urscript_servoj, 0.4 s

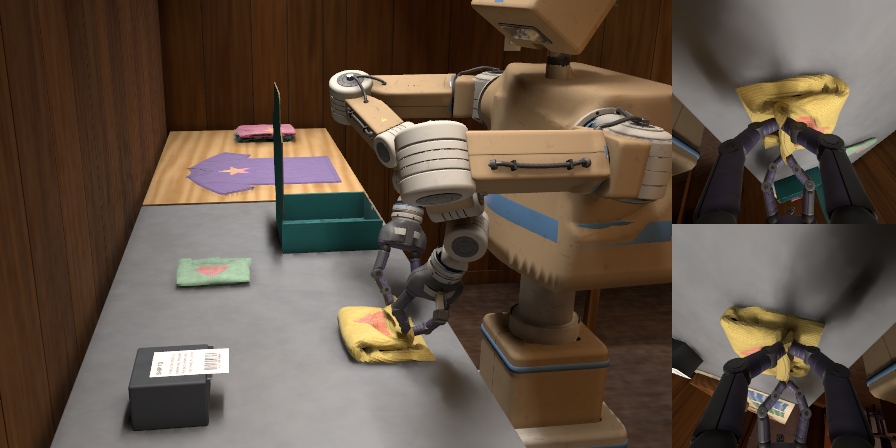R joints 93 22 -114 138 -51 -39 9, 277 -70 54, 25 42 -87, -96 0 -27, 0, tips 0 -4 145, 0 13 146. L joints 99 15 -121 137 -44 -40 13, 272 55 55, 25 -43 -87, 96 0 28, 0, tips 0 4 145, 0 -13 146. Torso joints 461. Base. Camera 556 1190 628, -13 -94 -32, -99 13 0
servoj([1.6210, 0.3802, -1.9913, 2.4022, -0.8878, -0.6811, 0.1584]) # right
rq_move(255) # right
set_thumb([0.000, -0.004, 0.145]) # right
set_index([0.000, 0.013, 0.146]) # right
servoj([1.7195, 0.2617, -2.1081, 2.3891, -0.7673, -0.6940, 0.2265]) # left
rq_move(255) # left
set_thumb([0.000, 0.004, 0.145]) # left
set_index([0.000, -0.013, 0.146]) # left
set_torso([0.461])
set_base([0.000, 0.000, 0.0000])

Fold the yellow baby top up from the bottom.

servoj([1.6312, 0.3717, -2.0091, 2.4048, -0.8721, -0.6872, 0.1624]) # right
set_thumb([0.000, 0.020, 0.129]) # right
set_index([0.000, -0.024, 0.122]) # right
servoj([1.7179, 0.2612, -2.1091, 2.3898, -0.7676, -0.6967, 0.2266]) # left
set_thumb([0.000, -0.020, 0.130]) # left
set_index([0.000, 0.025, 0.122]) # left
set_base([0.000, 0.000, 0.0001])
